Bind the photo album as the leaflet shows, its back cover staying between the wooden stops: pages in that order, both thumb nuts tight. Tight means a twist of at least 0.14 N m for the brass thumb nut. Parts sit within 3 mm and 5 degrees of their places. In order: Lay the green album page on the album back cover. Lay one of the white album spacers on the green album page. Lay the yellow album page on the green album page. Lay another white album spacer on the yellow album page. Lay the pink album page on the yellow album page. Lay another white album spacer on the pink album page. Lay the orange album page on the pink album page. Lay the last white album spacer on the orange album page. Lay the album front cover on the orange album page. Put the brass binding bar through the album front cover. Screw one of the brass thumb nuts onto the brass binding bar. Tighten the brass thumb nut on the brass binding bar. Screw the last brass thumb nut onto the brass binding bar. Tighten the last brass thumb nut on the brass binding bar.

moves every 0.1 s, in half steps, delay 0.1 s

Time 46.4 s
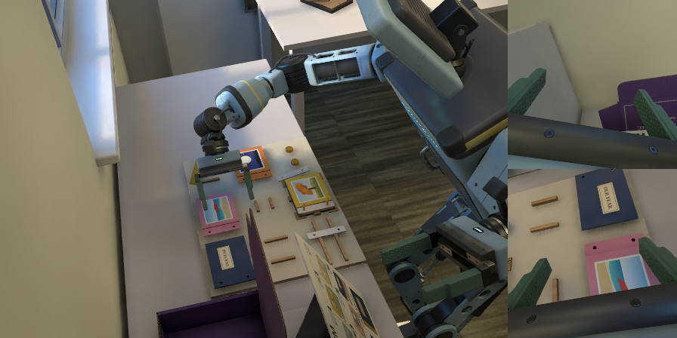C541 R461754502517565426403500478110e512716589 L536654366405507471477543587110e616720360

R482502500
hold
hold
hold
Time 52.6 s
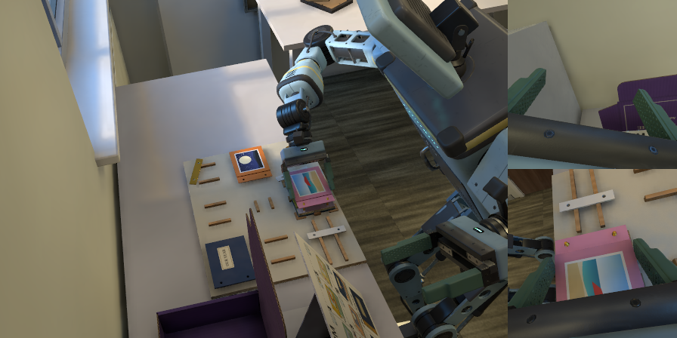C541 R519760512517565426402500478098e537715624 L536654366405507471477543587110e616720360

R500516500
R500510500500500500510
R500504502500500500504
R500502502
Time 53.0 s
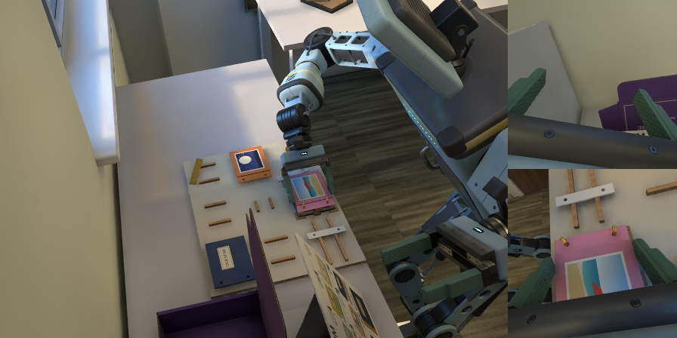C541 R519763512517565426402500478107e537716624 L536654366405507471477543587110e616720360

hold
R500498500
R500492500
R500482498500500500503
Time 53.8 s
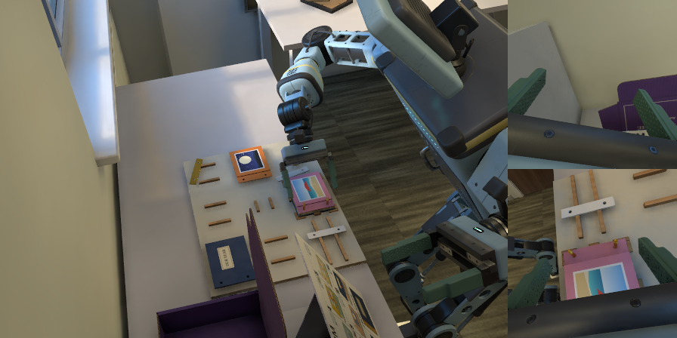C541 R520754508516568428402501479109e533715621 L536654366405507471477543587110e616720360

R518492414518500504500e424514413
R518504408518500504500e426520395
R516508420516500504500e442516403
R513504440512500504500
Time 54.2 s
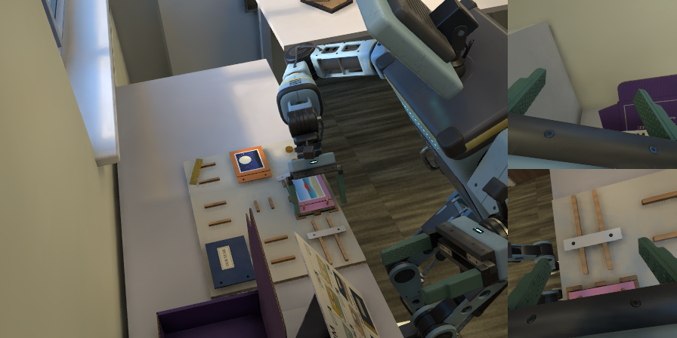C541 R524754490514576437402500478109e518718601 L536654366405507471477543587110e616719360

R507502466508500502500
R504502486
hold
R500500500
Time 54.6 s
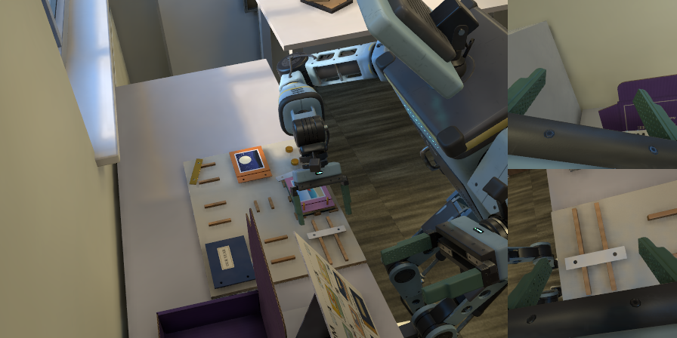C541 R525754485513579440402500478109e515718595 L536654366405507471477543587110e616720361

hold
hold
R500506498
R502512498
R504522494
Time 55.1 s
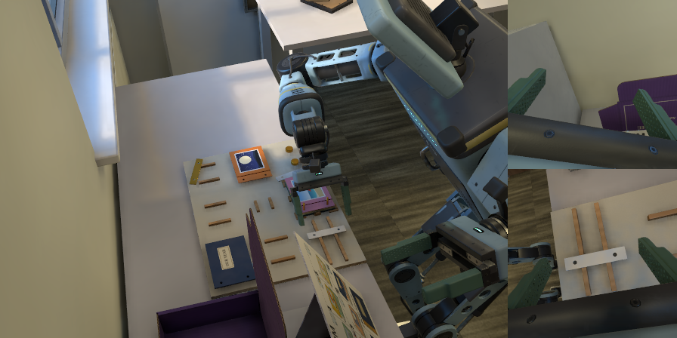C541 R525756485514579440402500478109e515719595 L536654366405507471477543587110e616720361

R504530492
R504534492
R504532494
R502526496
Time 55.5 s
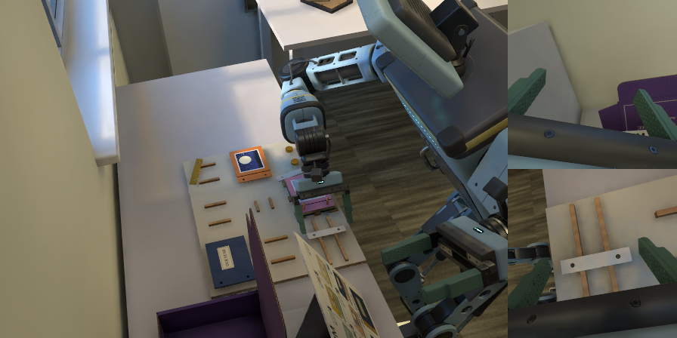C541 R526762483514579440402500478109e516723593 L536654366405507471477543587110e616720361

R500520500
R500514500
R500508500500500500493
hold
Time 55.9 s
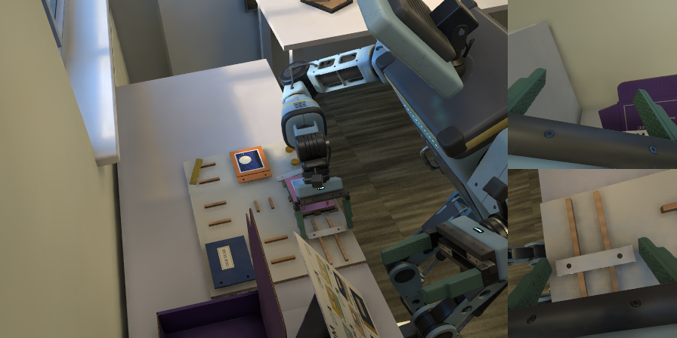C541 R526765483514579440402500478109e517725593 L536654366405507471477543587110e616720361

R500502500500500502493
R500500502500500502493
R500500502500500500500
R500500500500500500493
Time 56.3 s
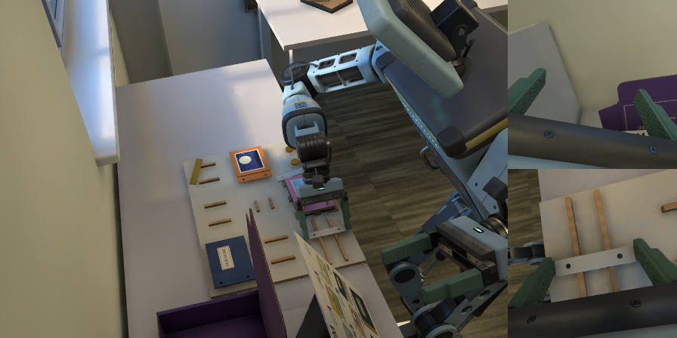C541 R526765483513579440402500478098e517725593 L536654366405507471477543587110e616720361

hold
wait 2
R500496500
R500488500
R500472500
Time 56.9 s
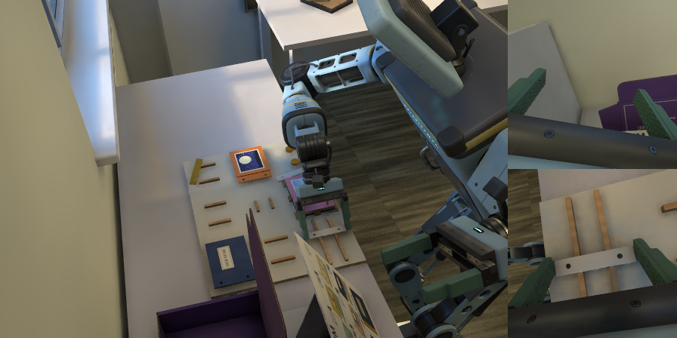C541 R526765483513579440402499478098e517724593 L536654366405507471477543587110e616720361

R500460502
R496450510
R494450524e496466522
R489466548500500498500e509466548
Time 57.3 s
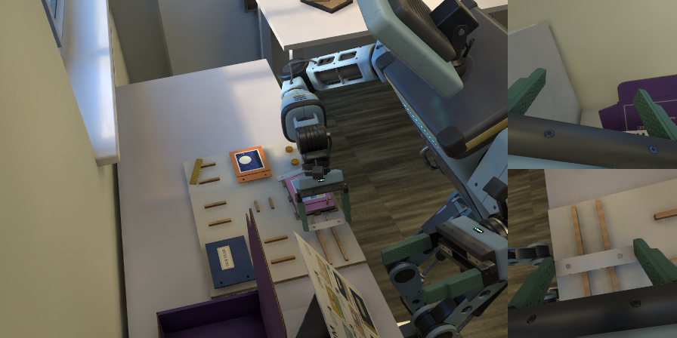C541 R526756485513579440402499478098e515719595 L536654366405507471477543587110e616720361

R485484570
R480500584
R480508586
R485510570
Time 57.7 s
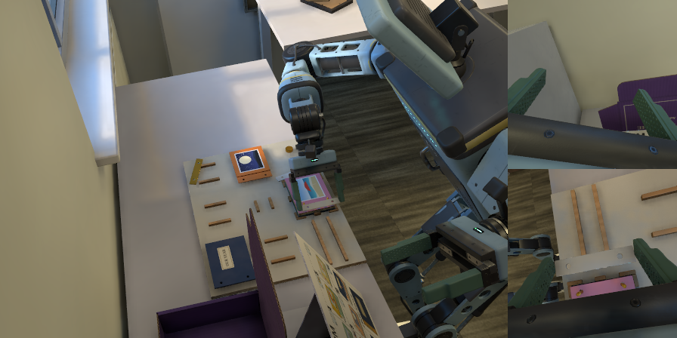C541 R522753500513579440402500478098e524714612 L536654366405507471477543587110e616720360

R489508552
R493506530
R496502512
R498500504
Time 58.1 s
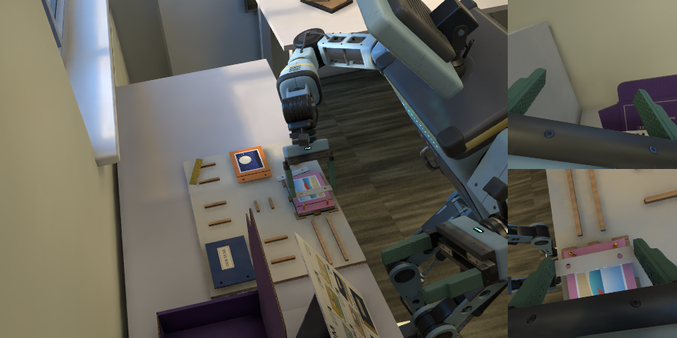C541 R520755510513579440402500478098e529712618 L536654366405507471477543587110e616720360

hold
hold
hold
R502502496500500500490
R502502490502500500500
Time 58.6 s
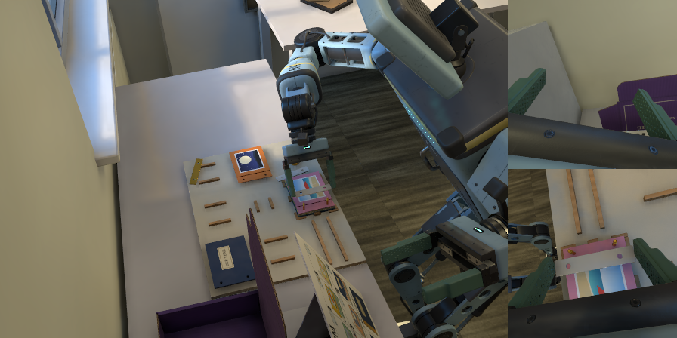C541 R520755510513579440402500478098e529712618 L536654366405507471477543587110e616720360

R504506484
R504508480502500502500
R504510480502500502500
R504510484
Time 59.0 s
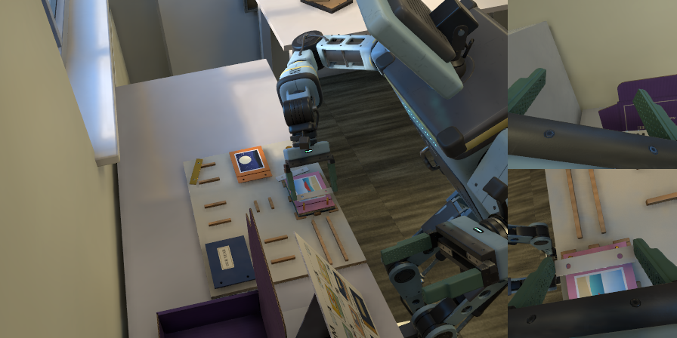C541 R521756506513580441402499478098e526714614 L536654366405507471477543587110e616720360

R502512490502500500500e490500490
R502510496
R500506498
R500504500
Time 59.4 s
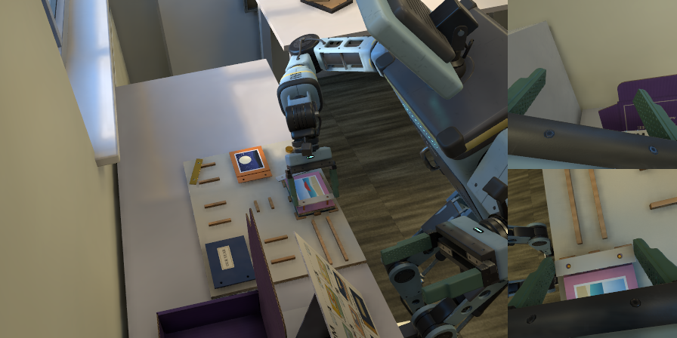C541 R521758504513580442402500478098e524715613 L536654366405507471477543587110e616720360

hold
hold
hold
R500506500
R500512500
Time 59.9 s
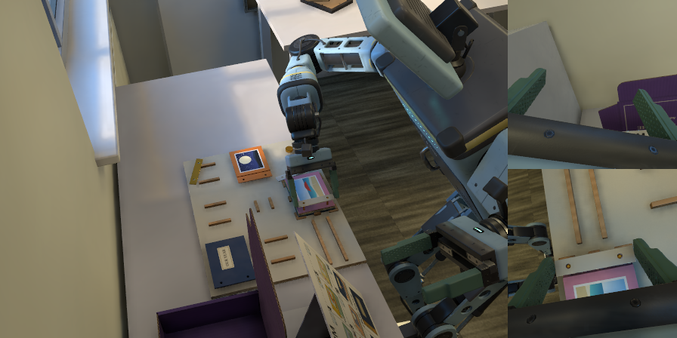C541 R521759504513580442402500478098e525715613 L536654366405507471477543587110e616720360

R500516500
R500516500
R500514500
R500510500500500500510
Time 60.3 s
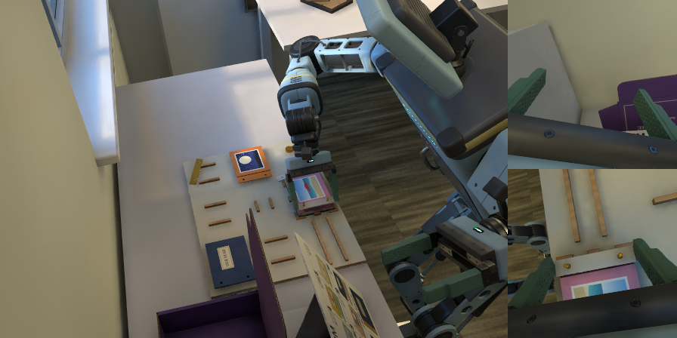C541 R521762504513580442402500478098e525716613 L536654366405507471477543587110e616720360

R500504500500500500504
hold
R500492500
R500482502500500500503
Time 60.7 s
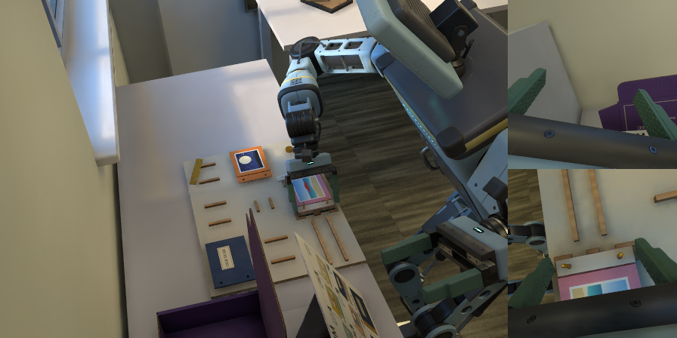C541 R521763504513580442402500478102e525716613 L536654366405507471477543587110e616720360

R496466506
R488456512498500500507
R471460529496500500500
R455472549494500498500
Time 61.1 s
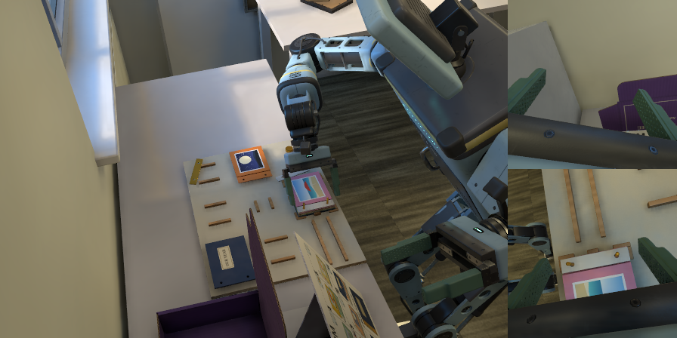C541 R519755506513580441402499478109e526712616 L536654366405507471477543587110e616720360

R439486565492500498500
R431498573492500498500
R429504577492500498500
R429504577492500498500
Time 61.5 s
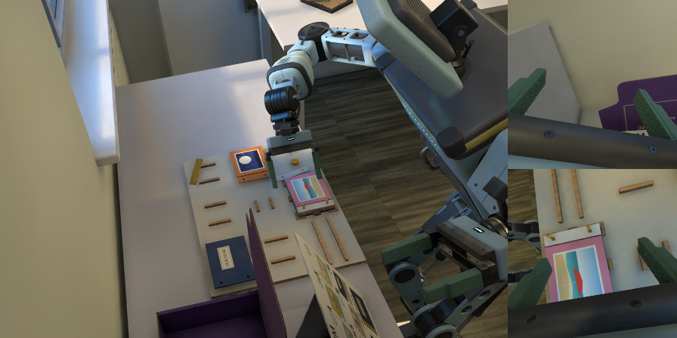C541 R506753521514576437402500478109e534709625 L536654366405507471477543587110e616720360

R429502577490500498500e522486520
R429502577490500498500
R429502577492500498500
R435504571492500498500
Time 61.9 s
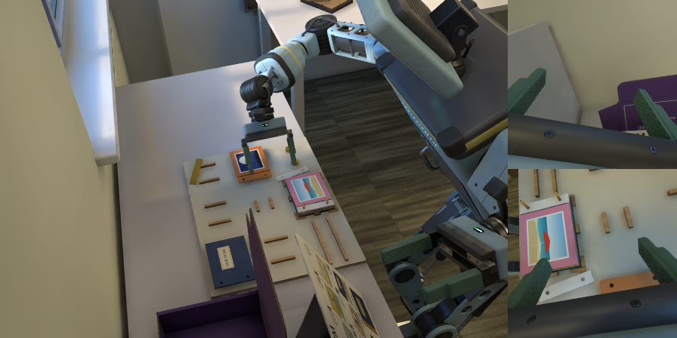C541 R491753537515572432402500479109e538707628 L536654366405507471477543587110e616720360

R447504557494500498500
R461504541496500498500
R478502524498500500500
R488500512
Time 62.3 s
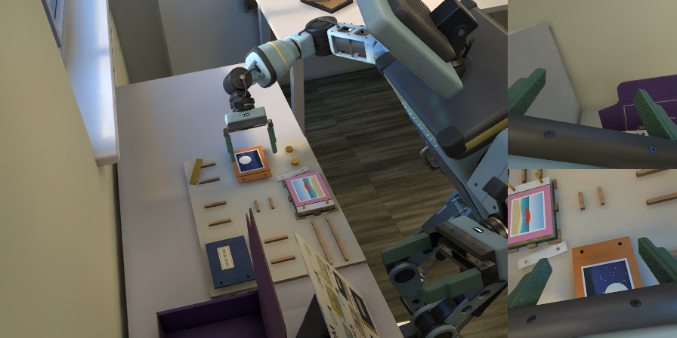C541 R480754548516568429402500479109e537708627 L536654366405507471477543587110e616720360

hold
hold
hold
R500506498
R500512494
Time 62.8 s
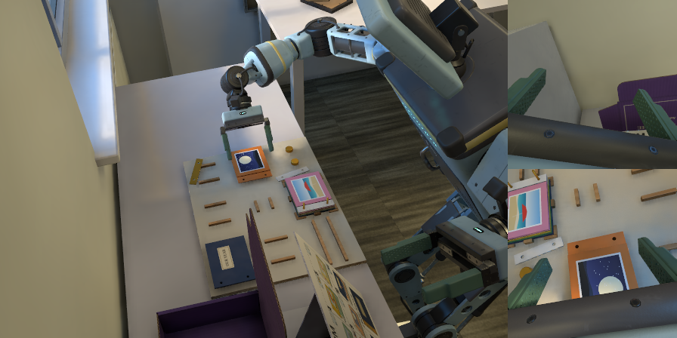C541 R479754549515568429402500479109e537708627 L536654366405507471477543587110e616720360

R500524490
R500532490
R500536490
R500534490
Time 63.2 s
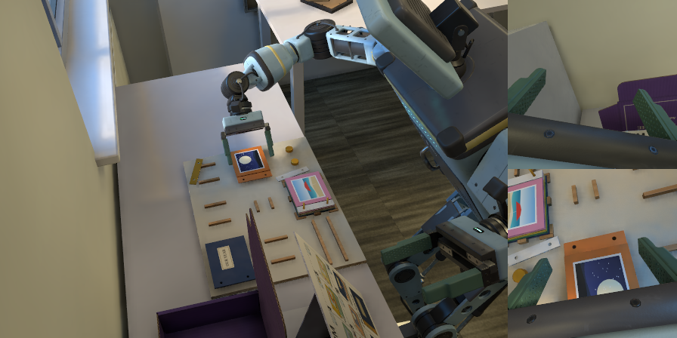C541 R479759547515568429402500479109e536711625 L536654366405507471477543587110e616720360

R500526494
R502520498
R502514498
R500508498500500500493
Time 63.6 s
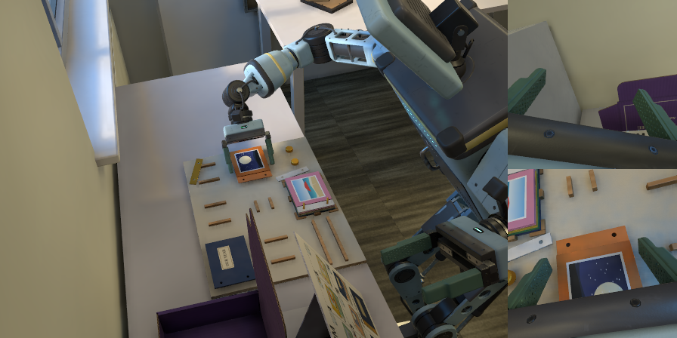C541 R479765546515568429402500479109e536713624 L536654366405507471477543587110e616720360

hold
hold
R500500500500500500493
hold
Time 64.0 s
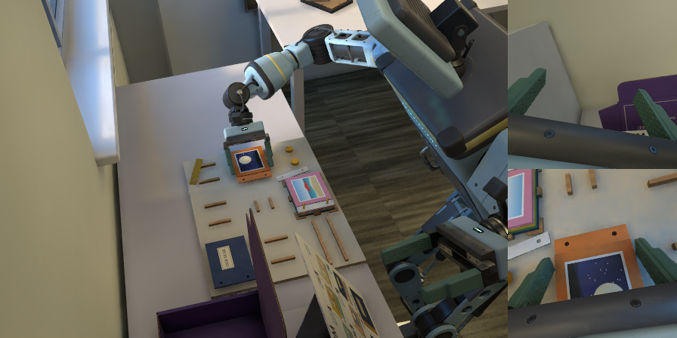C541 R479765546515568429402500479098e535713624 L536654366405507471477543587110e616720360

R500500500500500500493
hold
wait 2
R500496500
R500490500
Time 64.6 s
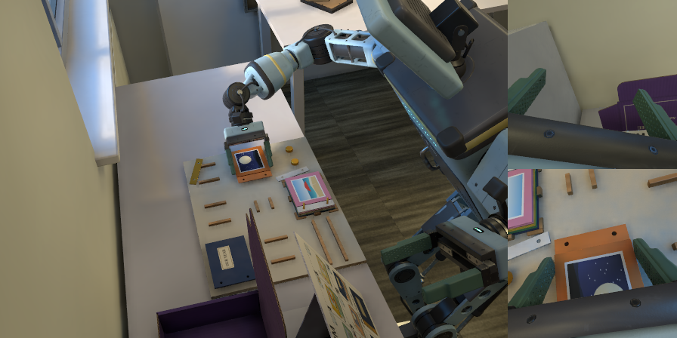C541 R479765546515568429402500479098e535713624 L536654366405507471477543587110e616720360

R500474500
R502460500
R508450494
R518450488e506474512
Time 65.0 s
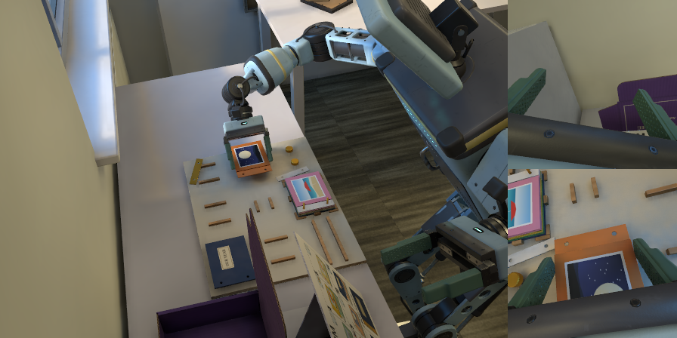C541 R480758546515569429402500479098e536710625 L536654366405507471477543587110e616720360

R536460475
R555478461
R569496451
R577504447
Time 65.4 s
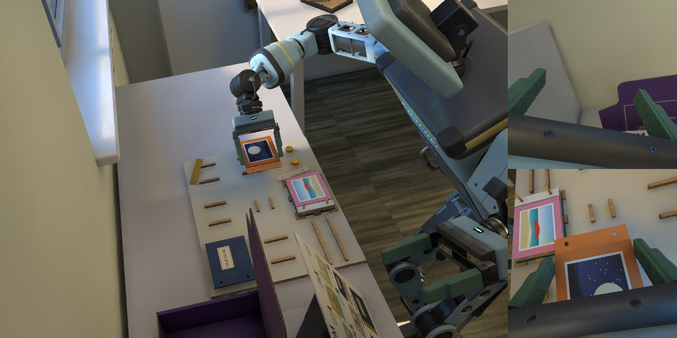C541 R491752538515569429402500479098e539707629 L536654366405507471477543587110e616720360

R581506446
R581508444
R577508445
R571506449
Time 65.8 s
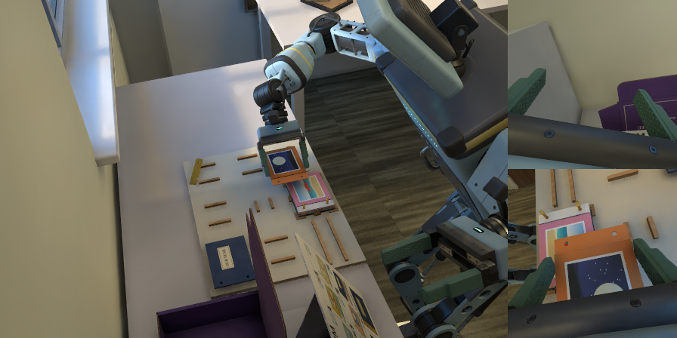C541 R508754526515568429402500479098e541708630 L536654366405507471477543587110e616720360

R559504461
R543504471
R524502482
R510502492
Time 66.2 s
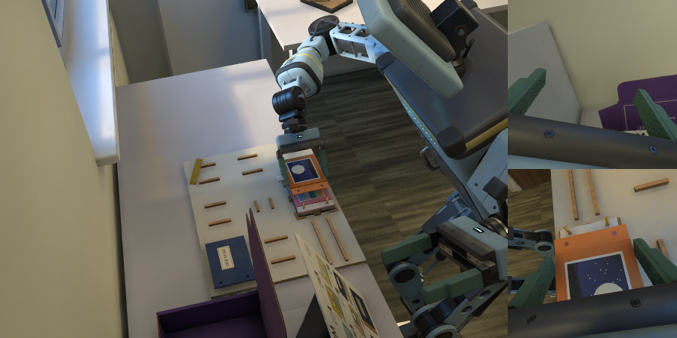C541 R518754519516568428402500479098e540709629 L536654366405507471477543587110e616720360

hold
R500500500
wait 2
R500500496500500500490
R502502490
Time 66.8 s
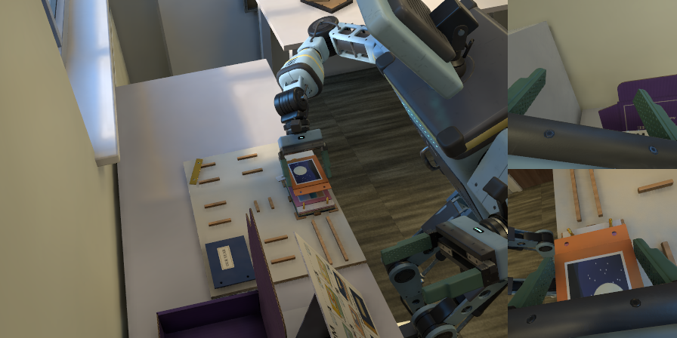C541 R518755519516568428402500479098e540709628 L536654366405507471477543587110e616720360

R504504480
R505504472502500502500e478506484
R505506472
R504508478
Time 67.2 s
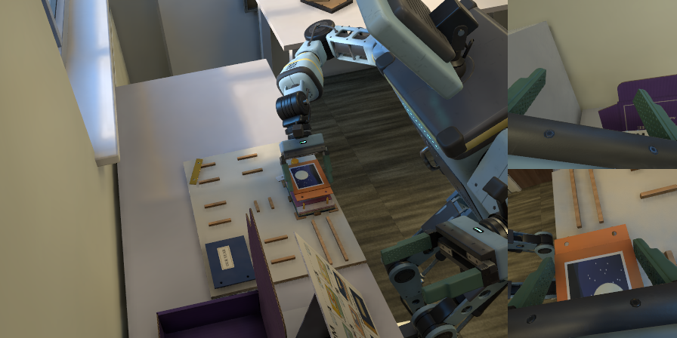C541 R519756514515569429402499478098e536711625 L536654366405507471477543587110e616720360

R504510486
R502510494
R500508498
R500506500
